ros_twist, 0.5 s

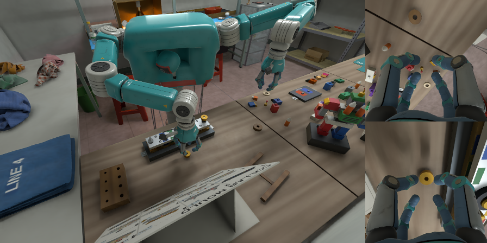R 488 12 54, -1 1 -100, -90 44 1, 38, tips 0 -26 123, 26 0 123, 0 26 123, -26 0 123. L 308 379 186, -1 0 -100, 7 -100 0, 31, tips 0 22 123, 22 0 123, 0 -22 123, -22 0 123. Base. Camera 896 -35 576, -73 6 -68, 11 99 -3

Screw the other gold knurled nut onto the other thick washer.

right_twist: {linear: {x: 0.002, y: 0.001, z: -0.015}, angular: {x: 0.00, y: 0.00, z: 0.03}}
right_gripper: {position: 0.038}
right_thumb: {thumb_x: 0.000, thumb_y: 0.000, thumb_z: 0.000}
right_index: {index_x: 0.000, index_y: 0.000, index_z: 0.000}
right_middle: {middle_x: 0.000, middle_y: 0.000, middle_z: 0.000}
right_ring: {ring_x: 0.000, ring_y: 0.000, ring_z: 0.000}
left_twist: {linear: {x: 0.000, y: 0.000, z: 0.000}, angular: {x: 0.00, y: 0.00, z: 0.00}}
left_gripper: {position: 0.031}
left_thumb: {thumb_x: 0.000, thumb_y: 0.000, thumb_z: 0.000}
left_index: {index_x: 0.000, index_y: 0.000, index_z: 0.000}
left_middle: {middle_x: 0.000, middle_y: 0.000, middle_z: 0.000}
left_ring: {ring_x: 0.000, ring_y: 0.000, ring_z: 0.000}
cmd_vel: {linear: {x: 0.000, y: 0.000}, angular: {z: 0.000}}
